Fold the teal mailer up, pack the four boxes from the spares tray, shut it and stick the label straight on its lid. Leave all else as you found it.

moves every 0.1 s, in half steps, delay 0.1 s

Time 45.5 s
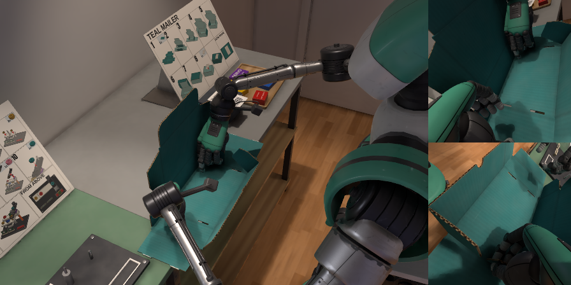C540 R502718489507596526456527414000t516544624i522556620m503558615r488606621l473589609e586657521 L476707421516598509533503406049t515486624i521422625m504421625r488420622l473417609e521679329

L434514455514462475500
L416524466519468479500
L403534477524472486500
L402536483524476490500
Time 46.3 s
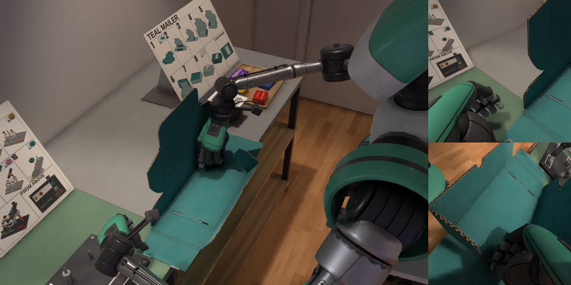C540 R502718489507596526456527414000t516544624i522556620m503558615r488606621l473589609e586657521 L452713411529588538564512424050t515486624i521421625m504420625r488420622l473418609e523682330

hold
hold
L496506504
L494506505
hold
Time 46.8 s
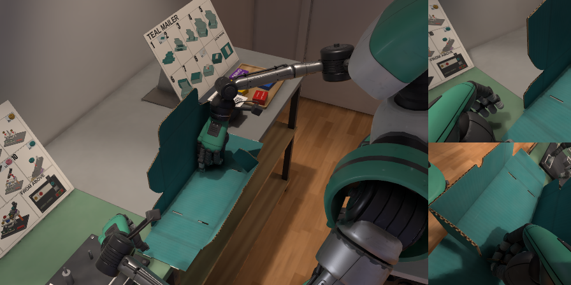C540 R502718489507596526456527414000t516544624i522556620m503558615r488606621l473589609e586657521 L452713411528588537564512424050t515486624i521421625m504420625r488420622l473418609e523682330

hold
L512514541503500501500
L533522573504500504500
L558518562504498507500
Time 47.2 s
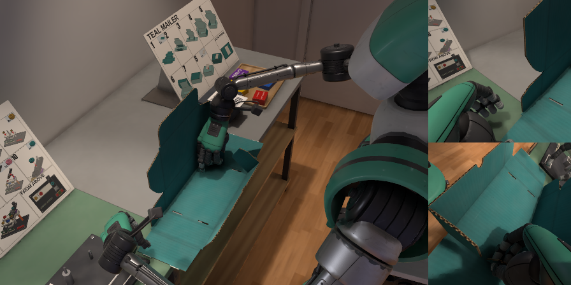C540 R502718489507596526456527414000t516544624i522556620m503558615r488606621l473589609e586657521 L454714416528588539564513424050t515486624i521421625m504420625r488420622l473418609e523683331

L577508528502492508500
L593504511501484511500
L601504518500480513500
L594504540504478516500i500501500
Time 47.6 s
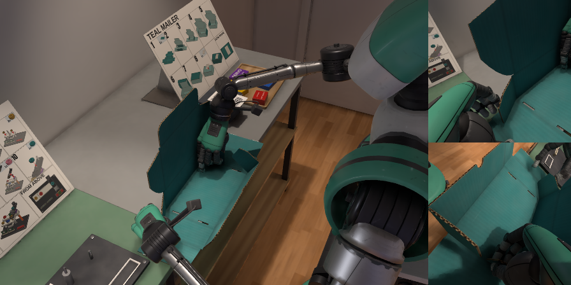C540 R502718489507596526456527414000t516544624i522556620m503558615r488606621l473589609e586657521 L470716422517589541568519430050t515486624i521420625m504420625r488420622l473418609e533687326

L577504560509476518500
L552506572508472516500
L532504576503468510500
L511502575496466502500i501501500
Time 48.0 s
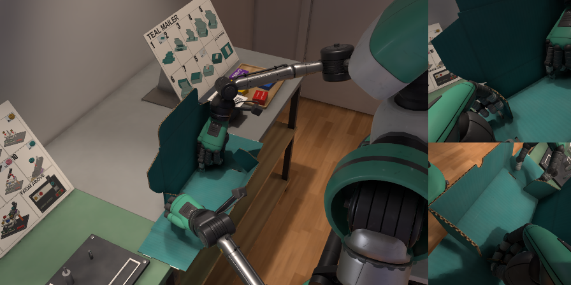C540 R502718489507596526456527414000t516544624i522556620m503559615r488606621l473589609e586657521 L484716434498588547577531445050t515486624i521421625m504420625r488420622l473418609e550695328

L497500569494466496500
L486500556494478496500i501500500
L482502540e486506547
L485506523i500499500e479498515
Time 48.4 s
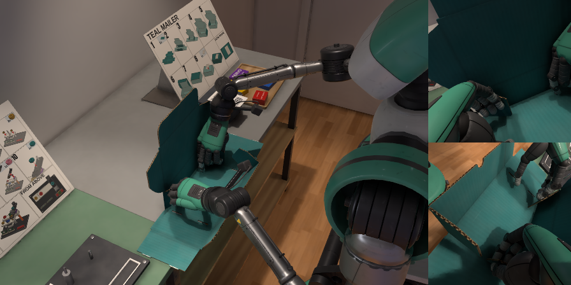C540 R502718489507596526456527414000t516544624i522556620m503559615r488606621l473589609e586657521 L484716445490590543587529460049t515486624i522422625m504421625r488420622l473418609e559703348

L491506505
L504506473503510501500
L512506444506522504500
L509508437507530505500
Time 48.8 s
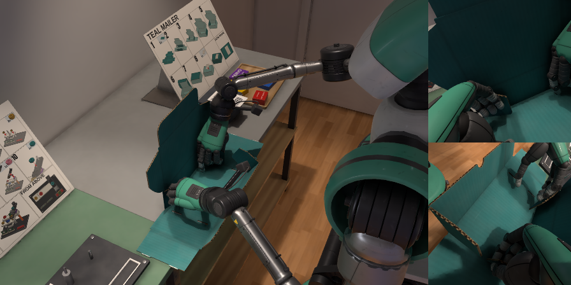C540 R502718489507596526456527414000t516544624i522556620m503559615r488606621l473589609e586657521 L484716443492589544585530456049t515485624i521421625m504421625r488420622l473418609e556703347

L496506444508532503500
L477502446499526494500
L464496442489520483500
L449482443488520481500
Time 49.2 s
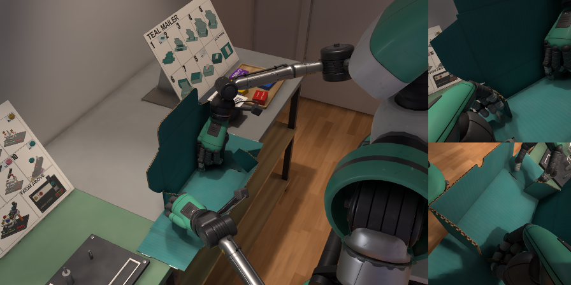C540 R502718489507596526456527414000t516544624i522556620m503559615r488606621l473589609e586657521 L483716431501588547575531441050t515485624i521421625m504421625r488420622l473418609e549694326

L439468450492522484500
L443442466497518490500
L458424483499512494500
L478446496
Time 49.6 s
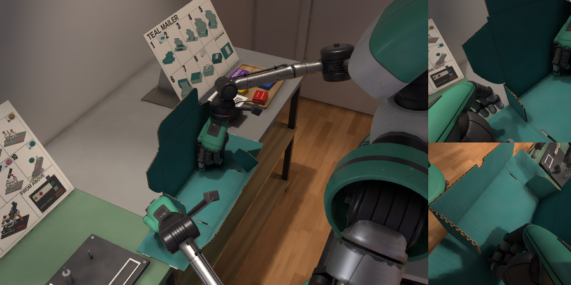C540 R502718489507596526456527414000t516544624i522556620m503558615r488606621l473589609e586657521 L473707422515590542568521430050t515485624i521421625m504421625r488420622l473418609e534682318

L489480501
hold
hold
L541500493500512509500
L587498481501522520500
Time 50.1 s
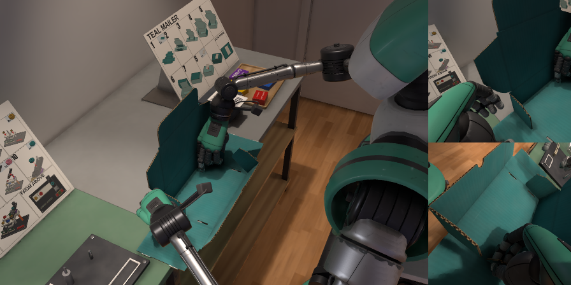C540 R502718489507596526456527414000t516544624i522556620m503559615r488606621l473589609e586657521 L472702421516590541568520429050t515485624i521421625m504421625r488420622l473418609e530679318

L613496474501526524500e562466428
L611498475503528523500e563462434
L599508479502526521500
L579524487500522518500
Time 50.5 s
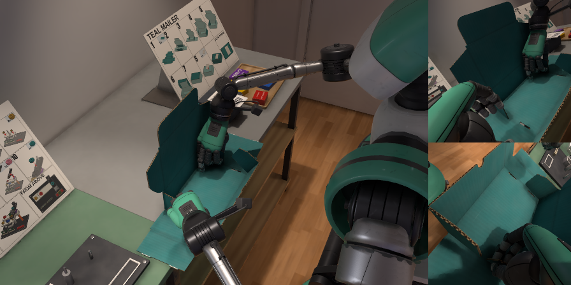C540 R502718489507596526456527414000t516544624i522556620m503559616r488606621l473589609e586657521 L492701416509591540551531420050t515485624i521421625m504420625r488420622l473418609e541673305

L530556505498514510500
L480576522500506504500
L442544532504500507500
L432496539510498515500
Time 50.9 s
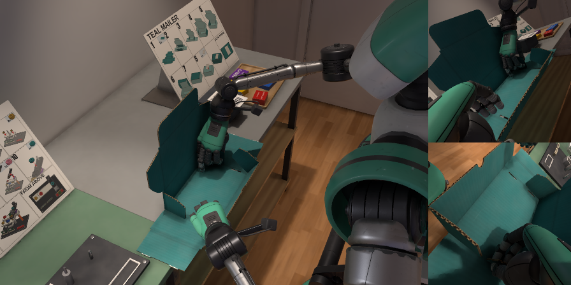C540 R502718489507596526456527414000t516544624i522556620m503559616r488606621l473589609e586657521 L500710416504592540539535415050t515485624i521421625m504420625r488420622l473418609e546672303

L445464555513500525500
L467460573510506529500
L495470588505514518500
L515486591499520503500
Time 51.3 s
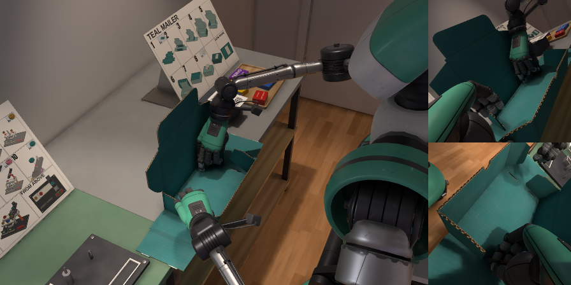C540 R502718489507596526456527414000t516544624i522556620m503559616r487606621l473589609e586657521 L489706427491588546532546417052t515488624i521421625m504420625r488420622l473418609e541680312

L525500577493522486500t500497500
L526510556490518471500
L526518538488514463500t501496500
L527522527491510464500
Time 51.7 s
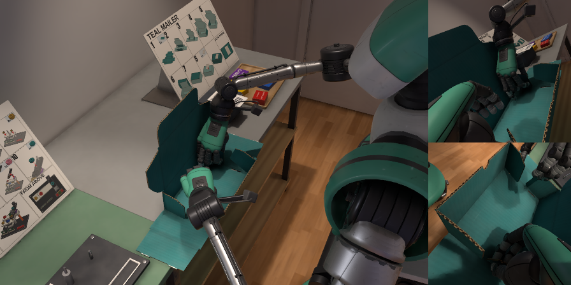C540 R502718489507596526456527414000t516544624i522556620m503559616r487606621l473589609e586657521 L494705442504590543523541412051t514487624i521421625m504420625r488420622l473418609e532686326

L527520518495504476500
L526518512t502499500
L516512505
L501504502501500502500t502501500
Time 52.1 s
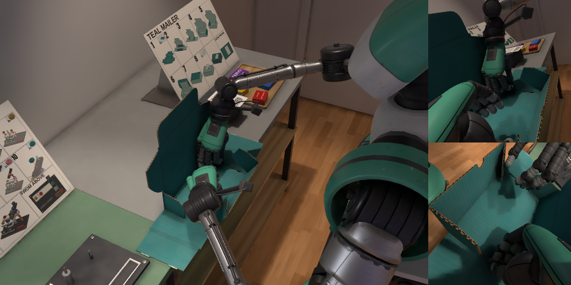C540 R502718489507596526456526414000t516544624i522556620m503559616r487606621l473589609e586657521 L501709446521590539526533409048t514484624i521421625m504420625r488420622l473418609e530688331

L478486491504498512500
L458472479506494526500
L459472472508490534500t500502500
L469480469510488533500e526490458
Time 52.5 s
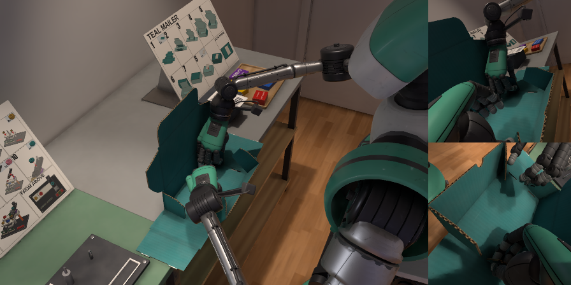C540 R502718489507596526456526414000t516544624i522556620m503559616r487606621l473589609e586657521 L497706444513590541524538411048t516484624i521421625m504420625r488420622l473418609e531686328

L472488449508484525500e540484442
L470496423505478515500t499501500e549470428
L480506407496474506500
L493518403486474498500
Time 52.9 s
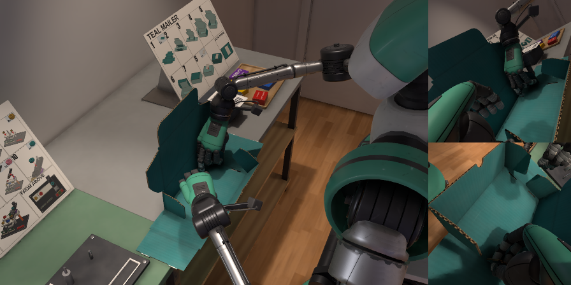C540 R502718489507596526456526414000t516544624i522556620m503559616r487606621l473589609e586657521 L491702433490588546526547416050t516486624i521421625m504420625r488420622l473418609e538682316

L501524405480476492500
L502526411482478487500
L498526425494484479500e539460458
L493528438508486471500e529460465
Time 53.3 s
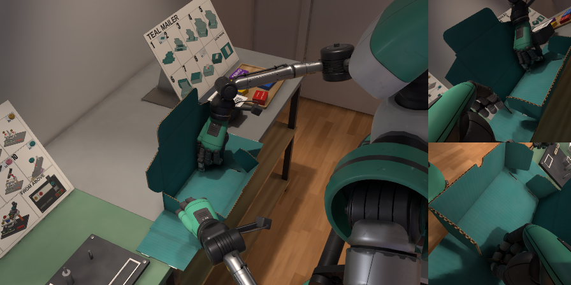C540 R502718489507596526456526414000t516544624i522556620m503559616r487606621l473589609e586657521 L491706412486592536542538417050t515486624i521421625m504420625r488420622l473418609e549673303

L488528445515488468500e523464470
L486528446517488467500e523474479
L486528446518488469500e530490489
L489528447520486468500e539508498
